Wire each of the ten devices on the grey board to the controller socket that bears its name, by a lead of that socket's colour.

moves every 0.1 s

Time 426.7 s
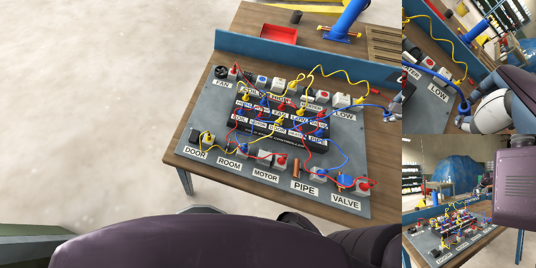C562 R614595312512599506544489589004t513527604i513550606m506538553r492536547l482535543e612546223 E500562

R443489525509508518500
R441494525509509517500
R441496527509511516500
R443497529508512516500
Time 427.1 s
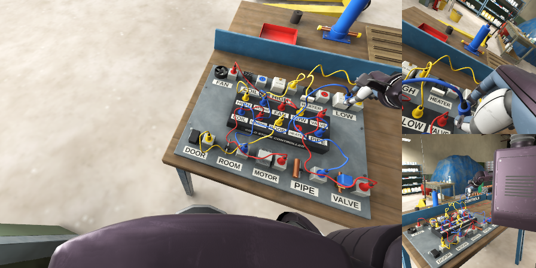C562 R590592323490597520558490581004t513527604i513550606m506538553r492536547l482535543e613547236 E500562

R448500536508514515500
R455503543508515513500e489502562
R465507551508516512500e482501564
R474510557508517510500e477504561
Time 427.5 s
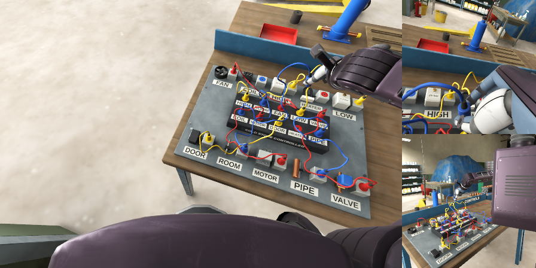C562 R571593341477591534575494566004t513527604i513550606m506538553r492536547l482535543e609548261 E500562

R483515558507517509500
R487518558507517507500
R490523555507517506500
R492529549507516504500
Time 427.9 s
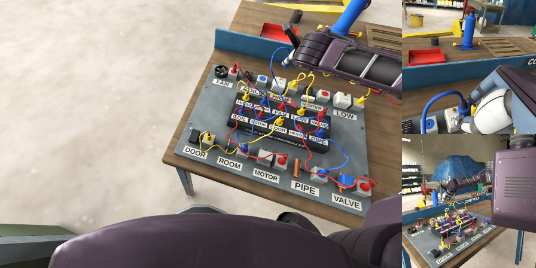C562 R565599366477585548589498546004t513527604i513550606m506538553r492536547l482535543e597552282 E500562

R493536540507515503500
R494541532506514502500e465524528
R496543524505512502500
R497544518504510501500
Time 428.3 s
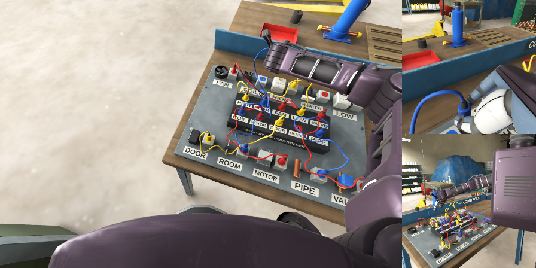C562 R563616381484580558596498528004t513527604i513550606m506538553r492536547l482535543e583563295 E500562

R498541512503508500500
R499535509502505500500
R500525506501503500500
R500514503
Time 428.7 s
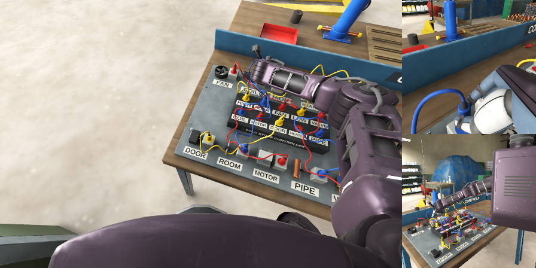C562 R562631385489578562598498520004t513527604i513550606m506538553r492536547l482535543e573572298 E500562

R500506500
hold
R500499499
hold
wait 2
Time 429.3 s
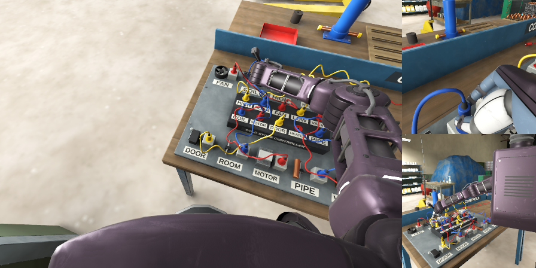C562 R562632386489578562598498520004t513527604i513550606m506538553r492536547l482535543e572574298 E500562

hold
R500499498
hold
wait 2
R498500499503500500500
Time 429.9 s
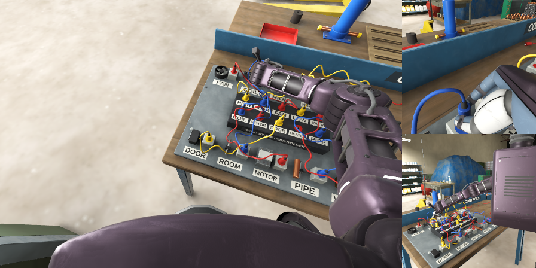C562 R562632386489578562598498520004t513527604i513550606m506538553r492536547l482535543e572574298 E500562

R498502499506500501500
R499503499
R499502499502500500500
R499502500
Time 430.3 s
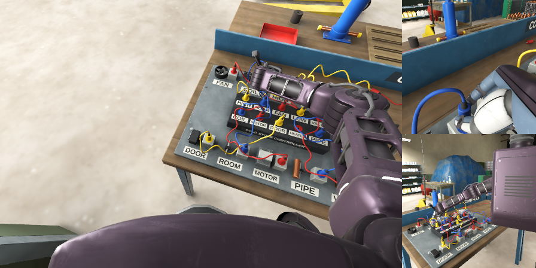C562 R562633386488574566598498520004t513527604i513550606m506538553r492536547l482535543e572575297 E500562

R499502499
R499502499e498498502
R499502499500500499500
hold
